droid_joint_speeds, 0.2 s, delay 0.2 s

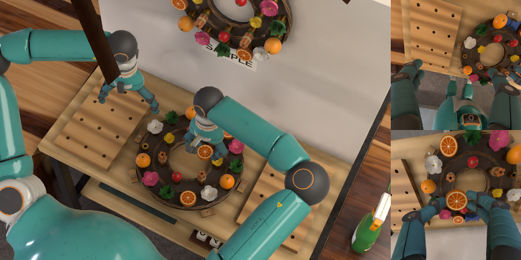R joints 139 55 -91 104 114 -82 -11, 464 -54 948, 0 0 -100, 6 100 0, 37, tips 0 -27 145, 12 27 147, -12 27 146. L joints 150 73 -98 107 -59 90 -17, 459 168 1022, 0 0 -100, 19 -98 0, 125, tips 0 71 146, 12 -70 147, -12 -71 147. Torso joints 366. Base. Camera -285 -397 2428, 46 23 -86, 47 -88 2

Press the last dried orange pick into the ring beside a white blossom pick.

[0.00, -0.48, 0.09, -0.39, 0.01, -0.06, 0.03, 0.83, 0.000, 0.000, 0.000, 0.000, 0.000, 0.000, 0.000, 0.000, 0.000, -0.09, 0.42, 0.04, 0.02, -0.11, 0.15, -0.43, 0.01, 0.000, 0.000, 0.000, 0.000, 0.000, 0.000, 0.000, 0.000, 0.000, 0.000, 0.000, 0.000, 0.00]
